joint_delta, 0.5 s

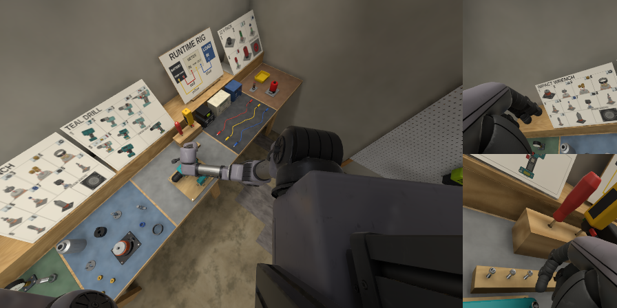R joints 6 12 77 -23 -69 72, 462 -457 892, 0 0 -100, 40 -91 0, 8, tips 15 30 108, 22 63 110, 5 43 74, -11 40 66, -27 37 59. L joints 83 -23 67 162 115 -170, 621 -50 1498, 0 0 -100, -100 0 0, 96, tips 15 12 123, 26 -105 124, 5 -106 125, -16 -106 122, -40 -102 103. Torso joints 789. Base. Head -83 62. Camera 168 -63 1723, 6 -46 -89, -99 -12 0

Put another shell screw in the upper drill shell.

R565514471500405574501t500500500i499500500m500500500r500500499l500500500 B500500500
